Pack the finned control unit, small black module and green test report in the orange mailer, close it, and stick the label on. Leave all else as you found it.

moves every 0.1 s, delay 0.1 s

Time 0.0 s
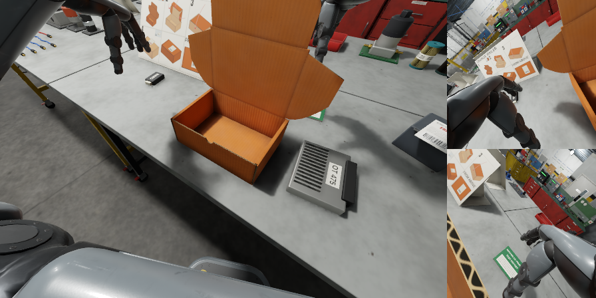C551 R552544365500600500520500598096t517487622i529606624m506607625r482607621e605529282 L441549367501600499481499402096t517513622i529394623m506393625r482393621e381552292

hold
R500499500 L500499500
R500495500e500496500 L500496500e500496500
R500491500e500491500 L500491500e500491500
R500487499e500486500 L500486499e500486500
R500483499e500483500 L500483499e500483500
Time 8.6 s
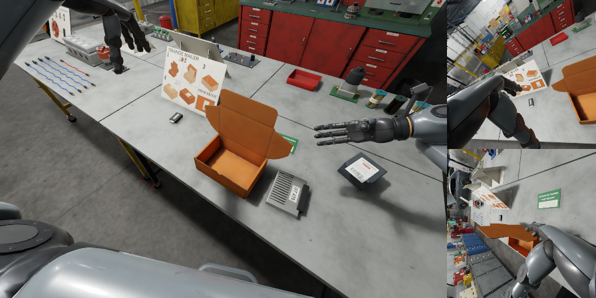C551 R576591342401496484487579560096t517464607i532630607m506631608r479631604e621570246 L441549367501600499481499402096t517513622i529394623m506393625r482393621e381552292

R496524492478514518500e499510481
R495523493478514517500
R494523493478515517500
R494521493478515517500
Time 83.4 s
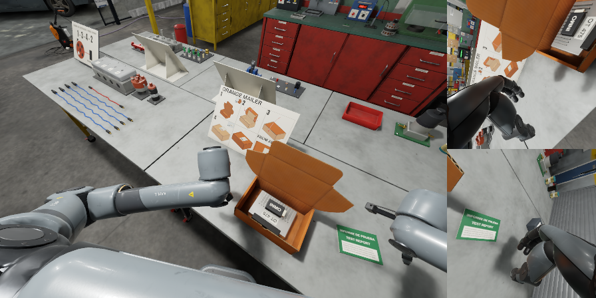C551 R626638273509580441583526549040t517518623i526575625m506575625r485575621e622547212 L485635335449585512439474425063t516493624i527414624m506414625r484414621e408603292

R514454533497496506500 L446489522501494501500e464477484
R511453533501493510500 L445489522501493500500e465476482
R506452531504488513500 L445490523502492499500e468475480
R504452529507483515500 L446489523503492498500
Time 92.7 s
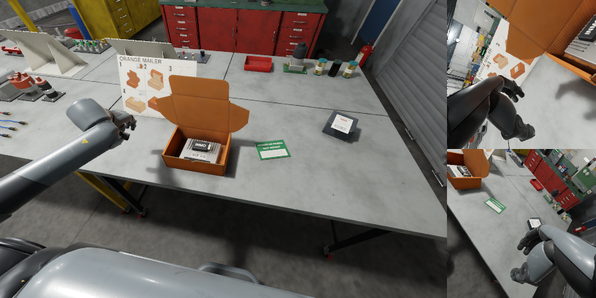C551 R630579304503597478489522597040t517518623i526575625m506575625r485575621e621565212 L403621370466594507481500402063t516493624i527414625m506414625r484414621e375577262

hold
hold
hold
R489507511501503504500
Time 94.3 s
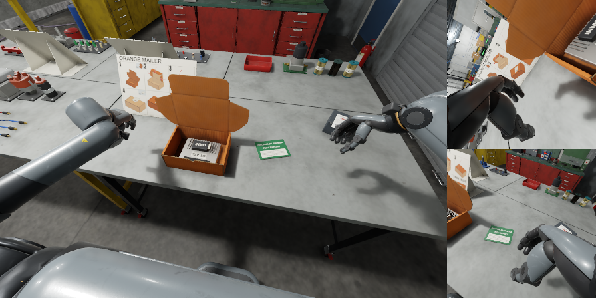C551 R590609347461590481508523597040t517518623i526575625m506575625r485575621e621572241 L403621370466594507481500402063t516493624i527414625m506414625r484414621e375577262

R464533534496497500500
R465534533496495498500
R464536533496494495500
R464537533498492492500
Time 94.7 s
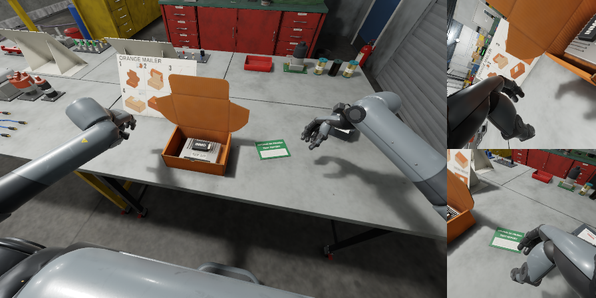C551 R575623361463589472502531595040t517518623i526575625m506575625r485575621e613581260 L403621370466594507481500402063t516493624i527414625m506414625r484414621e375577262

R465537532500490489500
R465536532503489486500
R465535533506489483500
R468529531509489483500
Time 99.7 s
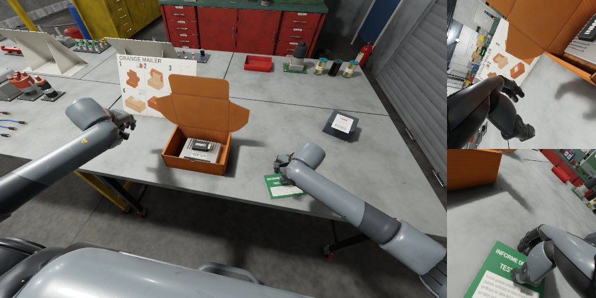C551 R557659345500598478501522598040t517518623i526575625m506575625r485575621e604598254 L403621370466594507481500402063t516493624i527414624m506414625r484414621e375577262

R502502477
R501501477499502500500
R502500477499502500500
R502500477499502500500
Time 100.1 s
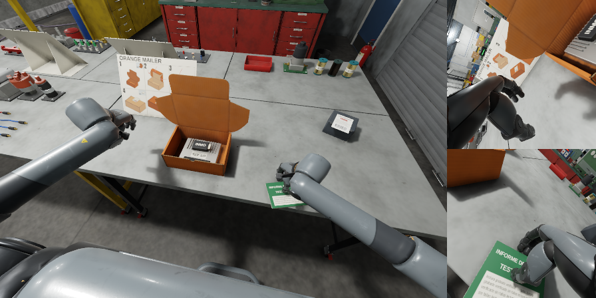C551 R558659335499598478505522597040t517518623i526575625m506575625r485575621e607597246 L403621370466594507481500402063t516493624i527414624m506414625r484414621e375577262

R502500479500502500500m500500499
R500499487
hold
R500500500499500500500
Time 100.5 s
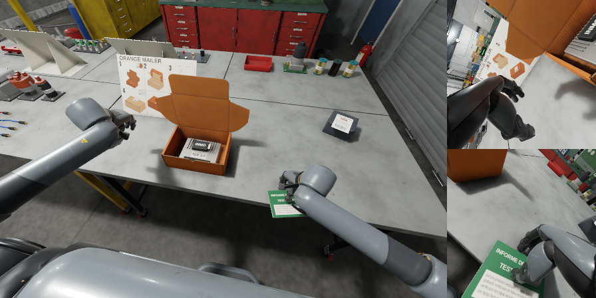C551 R558659327499598478507522597040t517518623i526575625m506575624r485575621e609597239 L403621370466594507481500402063t516493624i527414624m506414625r484414621e375577262

Rm500500501
hold
hold
Re491512493
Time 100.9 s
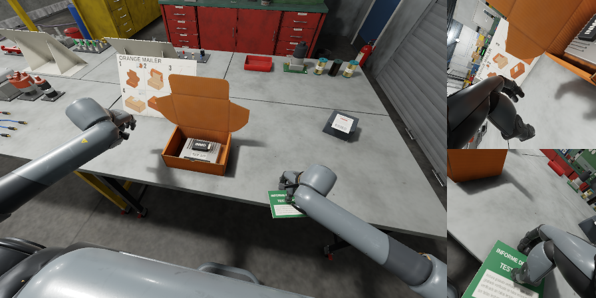C551 R558659327498597477507523597040t517518623i526575625m506575625r485575621e609596239 L403621370466594507481500402063t516493624i527414624m506414625r484414621e375577262

Re480524486
R500500500e474529484
Re471528485
R501500500e468526486
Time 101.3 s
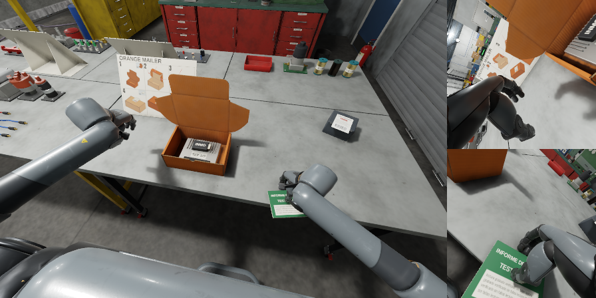C551 R558659327498597477507523597040t517518623i526575625m506575625r485575621e602604235 L403621370466594507481500402063t516493624i527414624m506414625r484414621e375577262

R501500500e466524487
Re464523489
R500500500501500499500e463521491
R500500500e460519492
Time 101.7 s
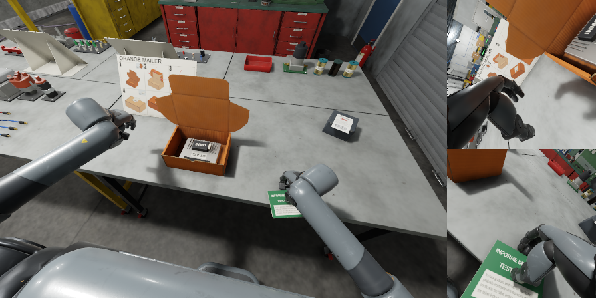C551 R558659327498597477507523597040t517518623i526575625m506575625r485575621e588615230 L403621370466594507481500402063t516493624i527414625m506414625r484414621e375577262

R501499500t500501500i500499500m500498500r500499500e460515495
R500492495501497500500t500502500m500499500r500497500e474508493
R499482489503492500500t501509499i500496499m500497499e495501487
R500482481512492499500t500502500i500498500m500498500e503495464
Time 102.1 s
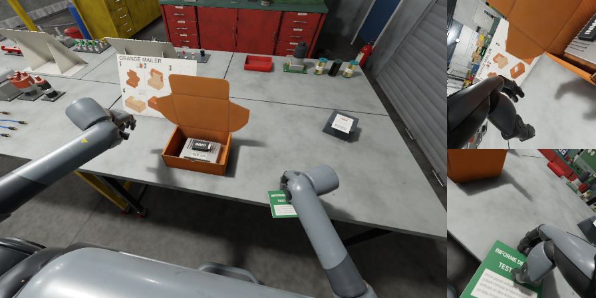C551 R558657326499598478505522597038t517519623i526574625m506574625r485574621e573621226 L403621370466594507481500402063t516493624i527414625m506414625r484414621e375577262

R503488474522496500500t500506499i500497500m500497499e498487435
R503494470529498501500t499498500i500501500m500500501
R503496471531500501500i500501500m500501500
R503499472531500501500m500501500
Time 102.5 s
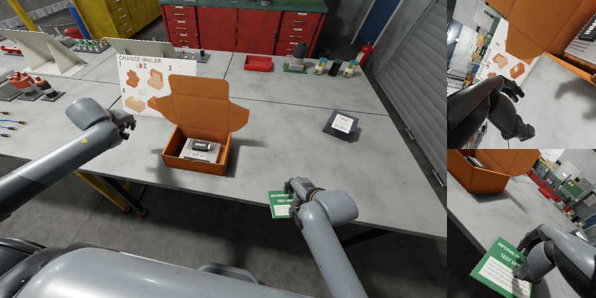C551 R558652317500600506497494600030t517525623i526571624m506571624r485572621e571616202 L403621370466594506481500402063t516493624i527414624m506414625r484414621e375577262

R504500473531500501500
R503504474531500501500
R503509475531500501500
R502518480529500501500
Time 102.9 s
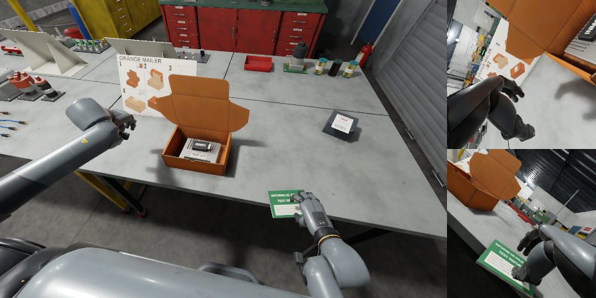C551 R560652307499587549497451587034t516522623i526572624m506572624r485572621e557603177 L403621370466594507481500402063t516493624i527414624m506414625r484414621e375577262

R502528486526500502500
R501528496520500502500
R500522505513501501500e501516517
R500512512
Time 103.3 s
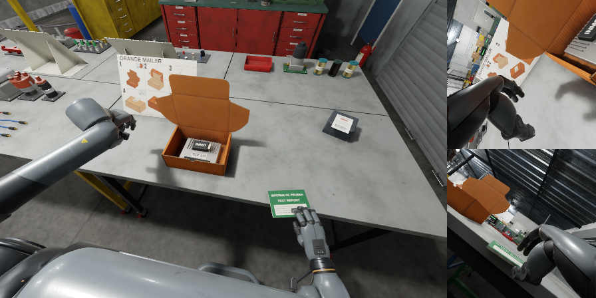C551 R560660302497563578498422563034t516522623i526572624m506572624r485572621e550603177 L403621370466594507481500402063t516493624i527414625m506414625r484414621e375577262

R499506514501500500500
R499502510
hold
hold
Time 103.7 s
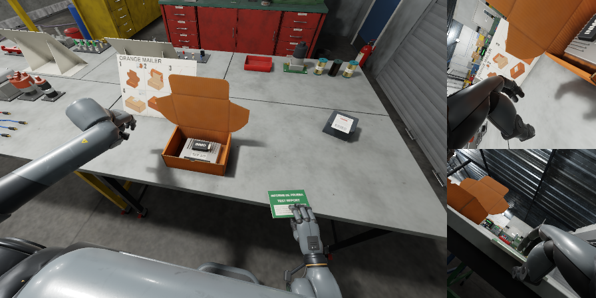C551 R560663307498559581498419559034t516522623i526572624m506572624r485572621e551608182 L403621370466594507481500402063t516493624i527414624m506414625r484414621e375577262

hold
hold
R500500500t500503500i500497500m500496500r500497500
Rt500504500i500496500m500495500r500496500
Rm500495500r500496500
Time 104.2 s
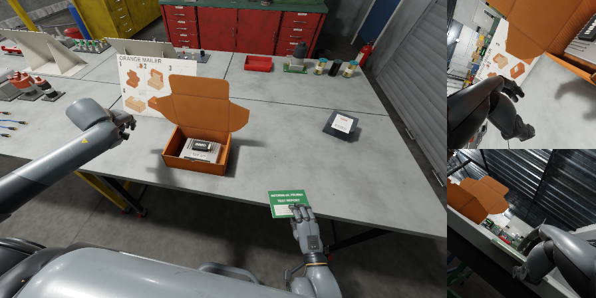C551 R560663307498559581498419559031t517523623i526571624m506570624r485571621e550608182 L403621370466594507481500402063t516493624i527414624m506414625r484414621e375577262

Rt500503500i500496500m500495500r500496500
Rt500503500i500496500m500495500r500496500
Ri500496500m500495500r500496500
Rt500503500i500496500m500495500r500496500
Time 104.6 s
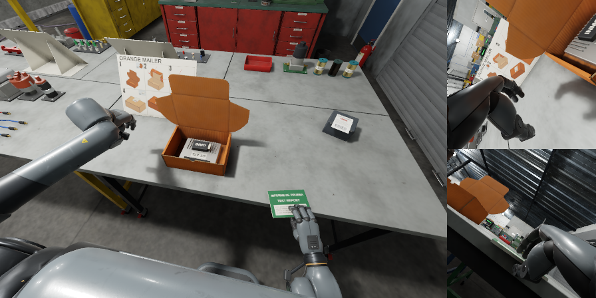C551 R560663307498559581498419559021t517527623i525566624m506564624r486565621e550608182 L403621370466594507481500402063t516493624i527414624m506414625r484414621e375577262

Rt500503500i500496500m500495500r500496500
Rt500503500i500496500m500495500r500496500
Rt500503500i500496500m500500499r500496500
Rt500503500i500496500m500501499r500495500
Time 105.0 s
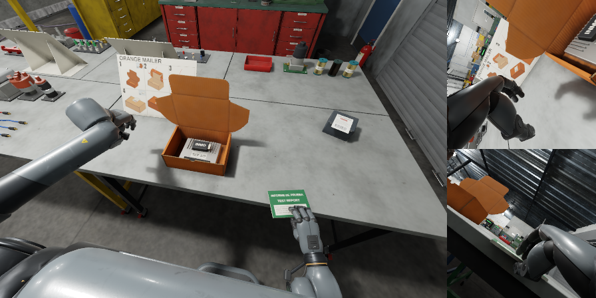C551 R560663307498559581498419559013t517530623i525561624m506559625r486560621e551608183 L403621370466594507481500402063t516493624i527414625m506414625r484414621e375577262

Rt500499500i500496500r500495500
Rt500501500i500499500
Rt501508498i500497498m500497499r500499500
Rt502515496i499493497m500496499r500498499
Rt502517495i499491497m500495499r500497499
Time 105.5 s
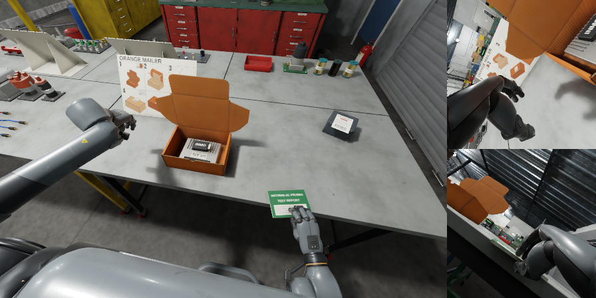C551 R560663307498559581498419559010t517533623i525558624m506560624r487557621e551608182 L403621370466594507481500402063t516493624i527414625m506414625r484414621e375577262

Rt502515495r500496498
Rm500494498
hold
Rt501514495
hold
R500499501
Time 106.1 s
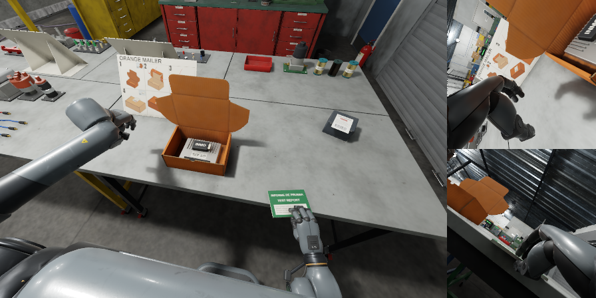C551 R560663307498558581498419558008t517534623i524557624m506559624r487556621e551608183 L403621370466594507481500402063t516493624i527414624m506414625r484414621e375577262

R500490505
R500481508
R500475508
R500471507i499491497m500495498
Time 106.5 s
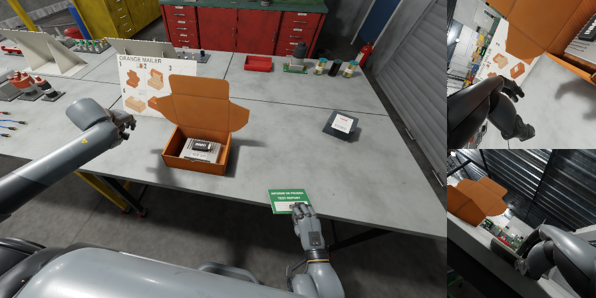C551 R560659309498559581498419559004t517536622i524557624m506557624r487556620e550607182 L403621370466594507481500402063t516493624i527414625m506414625r484414621e375577262

R499466507
R497463509498498502500t501511497
R491462517492493506500
R484464525487488509500i499490496
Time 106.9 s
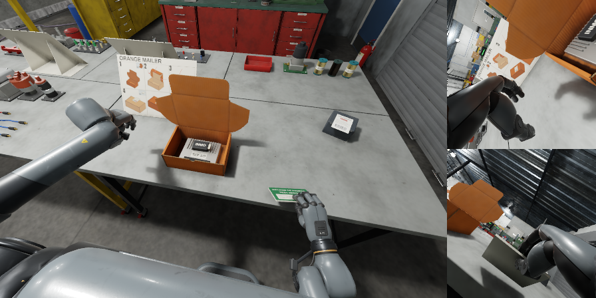C551 R559643314495562579498421562001t517538621i524556624m506556623r487555620e551605179 L403621370466594507481500402063t516493624i527414625m506414625r484414621e375577262

R479466530483484512500m500496498
R476467532480482513500
R475468530478482513500
R473469528479482512500
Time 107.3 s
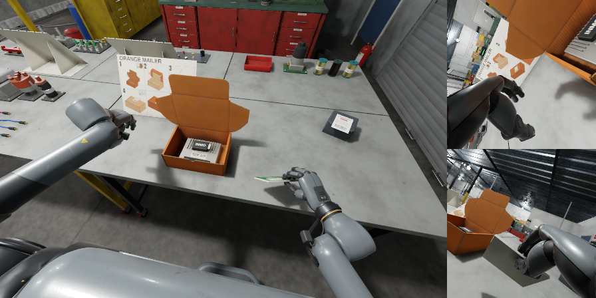C551 R549629326467576556494440579001t517538622i524556624m506556623r487555620e580606190 L403621370466594507481500402063t516493624i527414625m506414625r484414621e375577262

R473472526480483510500e569469576
R474475524481484509500e551465574
R473475522483486508500e535466570
R472476522485488507500e519472565
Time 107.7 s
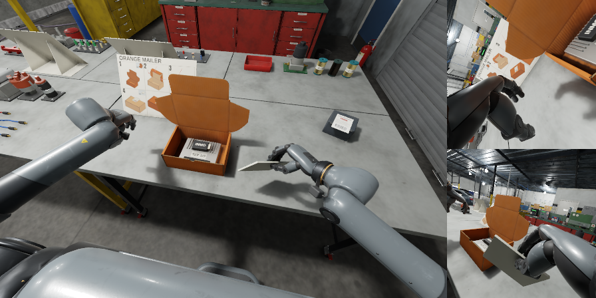C551 R537618336445581521481463591001t517538622i524556624m506556623r487555620e610594222 L403621370466594507481500402063t516493624i527414624m506414625r484414621e375577262

R466475523486489506500e504484565
R459474524487491504500e491496564
R454478523492495500500
R453483522498500496500
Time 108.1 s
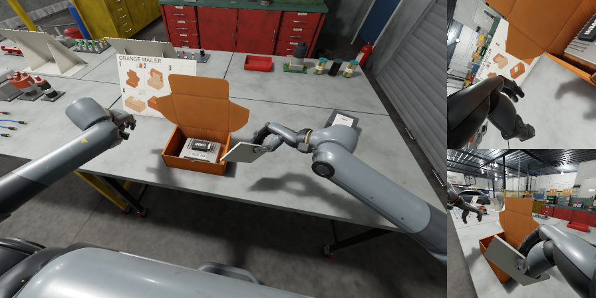C551 R521607345439579497470480593001t517538622i524556624m506556623r487555620e613587249 L403621370466594507481500402063t516493624i527414624m506414625r484414621e375577262

R457489518503506493500
R460494515506510491500
R463499513509513490500
R466502514511514489500
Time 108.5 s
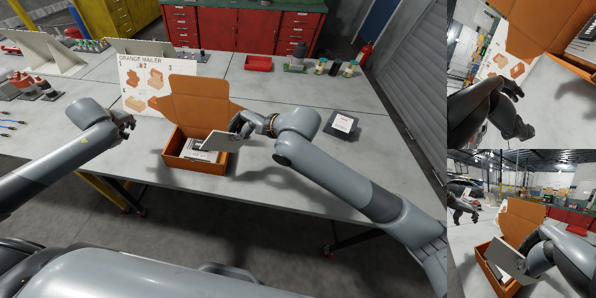C551 R503604353448585505476480595001t517538622i524556624m506556623r487555620e601593268 L403621370466594507481500402063t516493624i527414625m506414625r484414621e375577262

R466505515513516488500
R464509516514518487500
R463512516516519487500
R462515517517520486500
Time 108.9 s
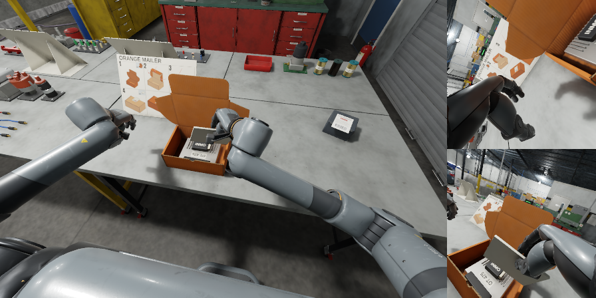C551 R489607360470590531494466594001t517538622i524556624m506556623r487555620e582601277 L403621370466594507481500402063t516493624i527414625m506414625r484414621e375577262

R461518519517521486500e439501520
R462520520517521486500e437494519
R466520520515519488500e439490514
R473517516512514490500e449486511
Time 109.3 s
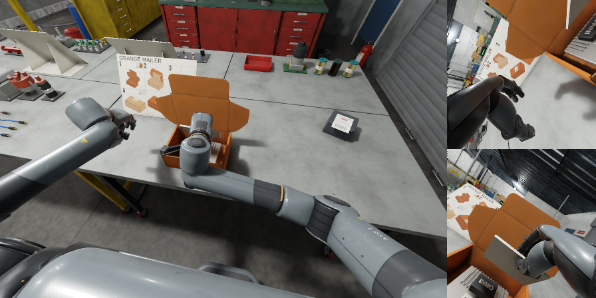C551 R475614369502582557512444582001t517538622i524556624m506556623r487555620e557602285 L403621370466594507481500402063t516493624i527414624m506414625r484414621e375577262

R486509508507507494500e472489506
Re491496502
R501500499t500511497m500495498
hold
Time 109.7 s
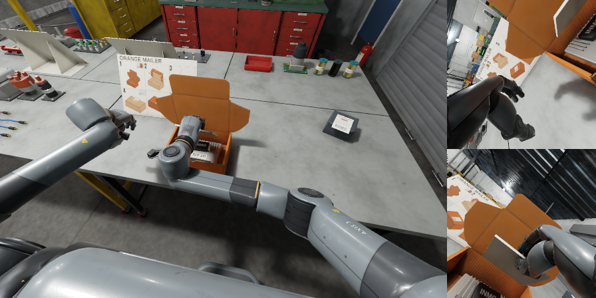C551 R470617373514577563515436575001t517538622i524556624m506556623r487555620e544598288 L403622370466594507481500402063t516493624i527414624m506414625r484414621e376577262

hold
hold
R499501500
hold
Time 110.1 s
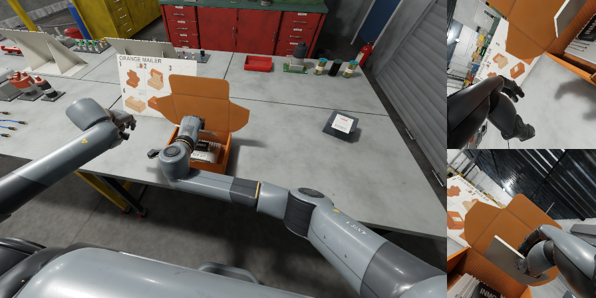C551 R470617373513577563515436575001t516538623i524556624m506555623r487555620e544598288 L403621370466594507481500402063t516493624i527414624m506414625r484414621e376577262

hold
hold
hold
R500509506498500501500e499496504
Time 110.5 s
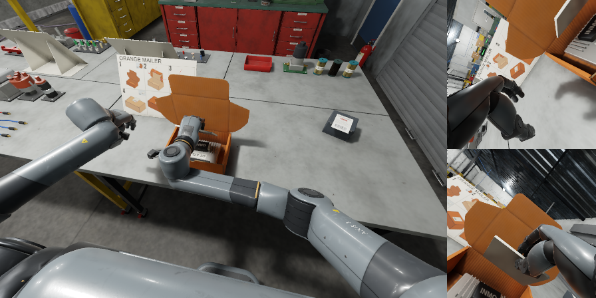C551 R470618373513577563515436575001t516538623i524556624m506555623r487555620e543598288 L403621370466594507481500402063t516493624i527414624m506414625r484414621e375577262

R500519511495500502500e498491508
R501523513494500501500e498490509
R501523511495500501500e497490508
R501520507e498491506
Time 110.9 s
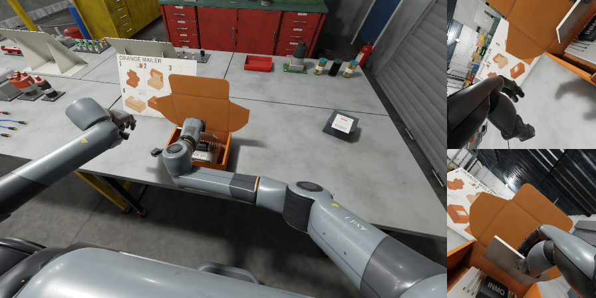C551 R470625377512581558516441579001t516538623i524556624m506555623r487555620e543595291 L403621370466594507481500402063t516493624i527414624m506414625r484414621e375577262

R501516503e499492506
R501515501499500500500e499493505
R501515501t501509497i499493497m500496498r500499500e498493505
R499511497498500501500t500503499i500497499m500499499r500499500e499494504
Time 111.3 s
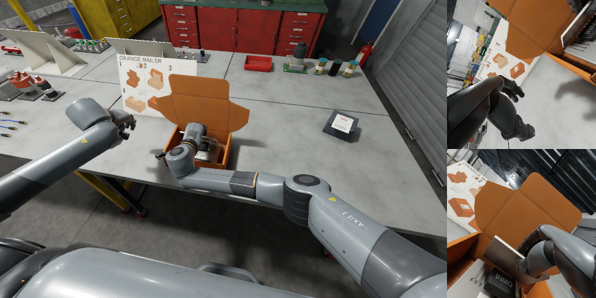C551 R471633379511582556517443580001t516538623i524556624m506555623r487555620e542592293 L403621370466594507481500402063t516493624i527414624m506414625r484414621e375577262

R499508494496500501500t500499500i500501500m500501500r500501500e501496503
R499506492495500501500t500499500i500502500m500501500r500502500e502497502
R499507492495500501500t500499500i500502500m500502500r500503500e502497502
R498509490493500501500t500498500i500502500m500503500r500503500e502496503
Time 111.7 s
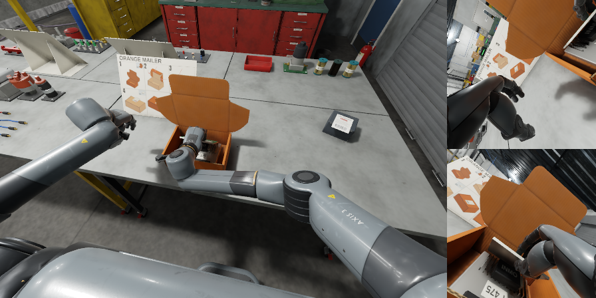C551 R470637377510584553517446583005t516535623i524557624m506557623r487556620e542590295 L403621370466594507481500402063t516493624i527414624m506414625r484414621e375577262

R498511489490500502500t500495500i501506500m500507500r499507500e502494505
R498509492490500502500t500487500i501512500m500513500r499512500e502493505
R499507495492500501500t501481500i501516501m500515501r499516501e501494504
R499505497493500501500t501487500m500512501r499511501e501495503
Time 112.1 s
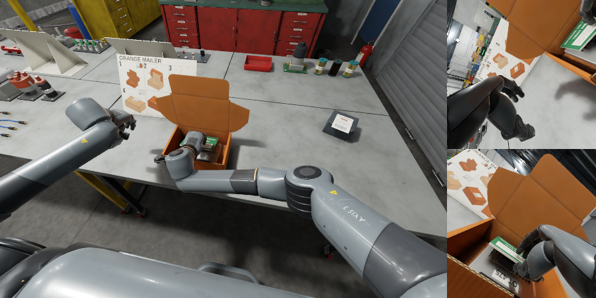C551 R469641373508590542519457588019t516529623i525564624m506564623r486564620e543588296 L403621370466594507481500402063t516493624i527414624m506414625r484414621e375577262

R500505497493500501500t500495500r499507500e501494503
R500504498493500501500r500503500e501493504
R500504499493499501500e501494504
R500504499493499502500e501494504
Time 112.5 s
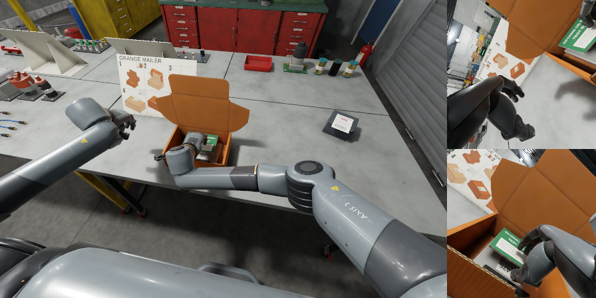C551 R469643371506595531519468593042t517517623i526576625m506576624r485576621e543585298 L403621370466594507481500402063t516493624i527414624m506414625r484414621e375577262

R500504499493500502500e500494503
Re499496502
hold
hold
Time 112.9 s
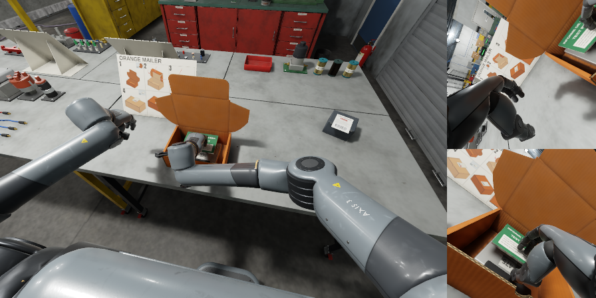C551 R469645371504597524519476595042t517517623i526576625m506576624r485576621e543583299 L403621370466594507481500402063t516493624i527414624m506414625r484414621e375577262

hold
hold
R501499500
hold
R501500499
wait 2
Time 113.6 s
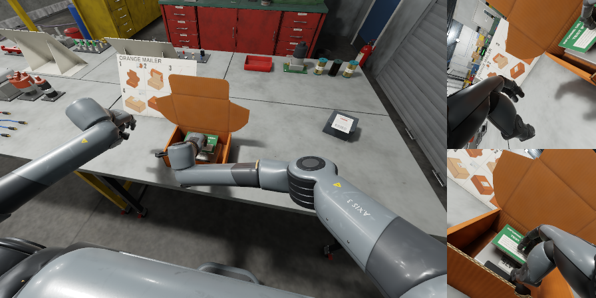C551 R469645371504597524519475595042t517517623i526576625m506576624r485576621e543583299 L403621370466594507481500402063t516493624i527414624m506414625r484414621e375577262

R500486499
R500472498
R501462496
R502460494e510485508
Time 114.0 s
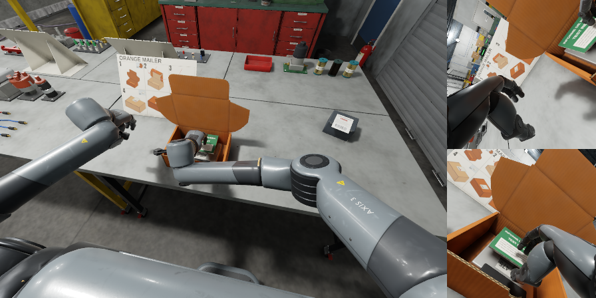C551 R469639370504597524519475595042t517517623i526576625m506576624r485576621e545581300 L403621370466594507481500402063t516493624i527414624m506414625r484414621e375577262

R508462489e516485508
R514466484
R519475481
R520482482
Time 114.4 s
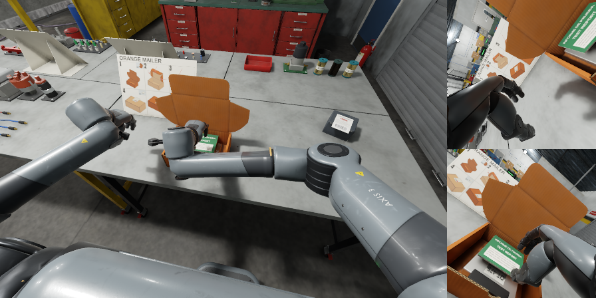C551 R471625366504597524519475595042t517518623i526576625m506576624r485576621e553576303 L403621370466594507481500402063t516493624i527414624m506414625r484414621e375577262

R514491488
hold
hold
hold
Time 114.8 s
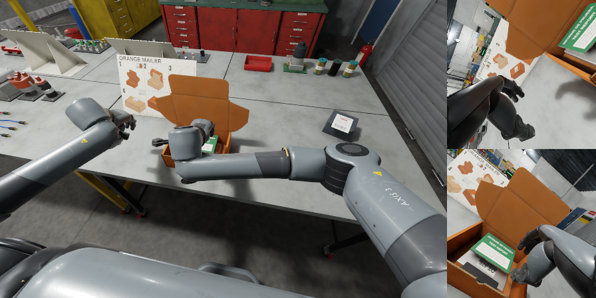C551 R477618360504597524520475595042t517518623i526576625m506576624r485576621e559576303 L403621370466594507481500402063t516493624i527414625m506414625r484414621e375577262

hold
hold
Lt505497501i500497500
Lt531481499i502485498m500490501r500496500
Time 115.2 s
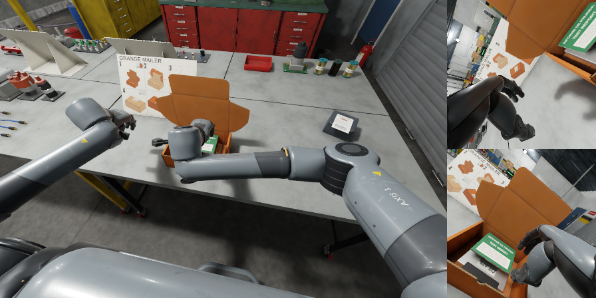C551 R477618360504597524520476595042t517518623i526576625m506576624r485576621e559576303 L403621370466594507481500402063t516493624i527414624m506414625r484414621e375577262

Lt552457487i504465489m500467498r499486499
Lt549436468i505455479m500446486r496463492
Lt518429456i504463476m500453481r495450479
Lt487443463i502479483m500473484r496461478
